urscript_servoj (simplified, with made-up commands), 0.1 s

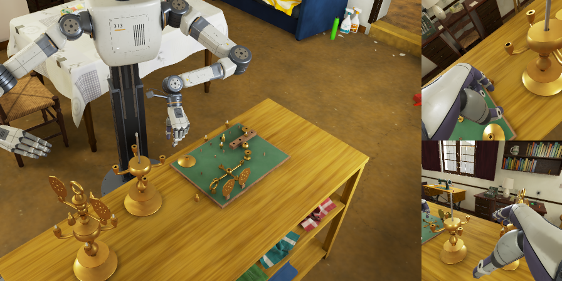R joints 31 63 -13 69 129 -77 -40, 550 -426 1178, 2 69 -72, 79 44 44, 96, tips 15 -12 123, 21 106 124, 4 106 125, -13 107 122, -28 104 102. L joints 66 36 -88 118 29 -78 99, 508 48 1026, 4 -22 -97, -99 -13 -1, 21, tips 15 -22 125, 15 -72 126, 6 -44 74, -10 -40 66, -21 -39 60. Torso joints 844. Base. Camera 1721 -324 2156, -68 31 -66, 38 93 4
right: servoj([0.5483, 1.1005, -0.2289, 1.2075, 2.2507, -1.3355, -0.6993])
right: rq_move(0)
right: set_thumb([0.015, -0.012, 0.123])
right: set_index([0.021, 0.106, 0.124])
right: set_middle([0.004, 0.106, 0.125])
right: set_ring([-0.013, 0.107, 0.122])
right: set_little([-0.028, 0.104, 0.102])
left: servoj([1.1491, 0.6228, -1.5342, 2.0574, 0.4978, -1.3637, 1.7200])
left: rq_move(200)
left: set_thumb([0.015, -0.022, 0.125])
left: set_index([0.015, -0.072, 0.126])
left: set_middle([0.006, -0.044, 0.074])
left: set_ring([-0.010, -0.040, 0.066])
left: set_little([-0.021, -0.039, 0.060])
set_torso([0.844])
set_base([0.000, 0.000, 0.0000])

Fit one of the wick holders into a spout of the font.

right: servoj([0.5495, 1.1009, -0.2295, 1.2073, 2.2501, -1.3363, -0.6990])
left: servoj([1.1120, 0.7505, -1.5918, 2.1604, 0.4320, -1.3375, 1.7082])
left: rq_move(235)
left: set_thumb([0.016, -0.029, 0.123])
left: set_index([0.016, -0.061, 0.124])
left: set_middle([0.006, -0.044, 0.073])
left: set_little([-0.021, -0.039, 0.059])
